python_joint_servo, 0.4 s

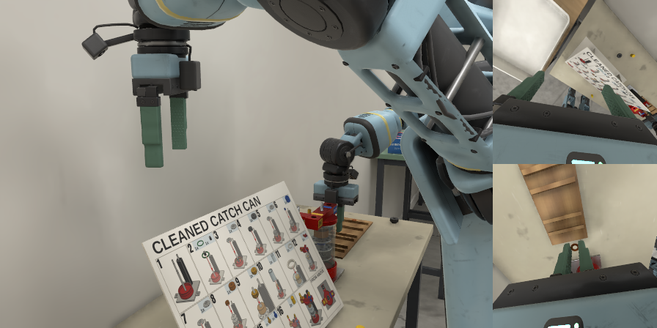R joints 103 60 -116 116 -97 69 147, 380 -305 84, 0 0 -100, -100 2 0, 15. L joints -20 129 43 98 -55 93 -124, 402 356 411, 0 0 -100, 40 -92 0, 110. Torso joints 516. Base. Camera 27 809 515, 48 -85 -21, -87 -49 -2
right.servo_j([1.804, 1.049, -2.029, 2.017, -1.693, 1.210, 2.571])
right.gripper.move(0.015)
left.servo_j([-0.346, 2.250, 0.747, 1.712, -0.967, 1.618, -2.173])
left.gripper.move(0.110)
torso.move(0.516)
base.move(0.000, 0.000, 0.000)

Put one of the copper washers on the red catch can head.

right.servo_j([1.976, 1.012, -1.911, 2.100, -1.506, 1.398, 2.474])
right.gripper.move(0.013)
left.servo_j([-0.346, 2.249, 0.747, 1.711, -0.967, 1.619, -2.174])
